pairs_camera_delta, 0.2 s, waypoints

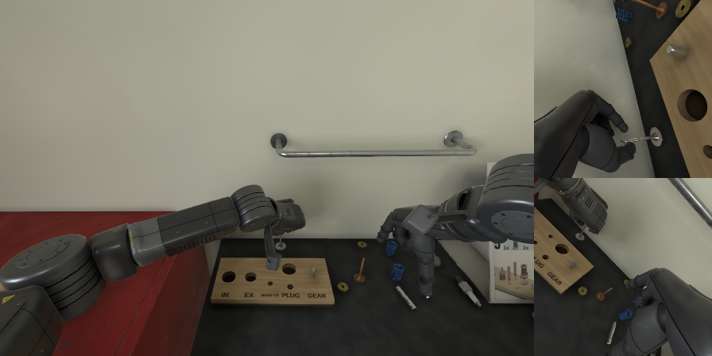R 236 144 433, 2 88 48, -19 -47 86, 71, tips 15 -12 123, 15 106 124, 7 43 74, -10 40 67, -21 39 60. L 42 141 656, -16 46 87, -95 17 -27, 7, tips 15 -31 124, 15 -64 125, 6 -43 74, -10 -41 66, -22 -39 59. Base. Head 9 20. Camera 502, -2 -88 -48

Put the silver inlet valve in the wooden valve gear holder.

R: position x=+0 y=+0 z=+0 grip=+1 thumb thumb_x=+0 thumb_y=+0 thumb_z=+0 index index_x=+0 index_y=-1 index_z=-1 middle middle_x=+0 middle_y=+0 middle_z=+0 ring ring_x=+0 ring_y=+0 ring_z=+0 little little_x=+0 little_y=+0 little_z=+0 | L: position x=-2 y=+0 z=+1 rotation rx=-0.3 ry=+0.2 rz=+0.1 grip=-1 thumb thumb_x=+0 thumb_y=+0 thumb_z=+0 index index_x=+0 index_y=+0 index_z=+0 middle middle_x=+0 middle_y=+0 middle_z=-1 ring ring_x=+0 ring_y=+0 ring_z=+0 little little_x=+0 little_y=+0 little_z=+0
